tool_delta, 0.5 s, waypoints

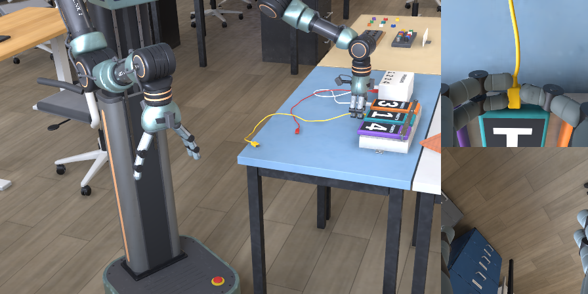R -164 606 1148, 0 100 0, 81 0 58, 126, tips 0 -75 146, 12 74 147, -12 74 147. L 400 799 1753, 0 100 0, 45 0 89, 7, tips 0 13 129, 12 -9 129, -12 -12 131. Base. Camera 839, -3 45 89, 100 7 0

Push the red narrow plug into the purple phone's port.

R501500500500500500500i500500500m500500500 L503501499500500500519t500509501i500488501m500491500 B500500500
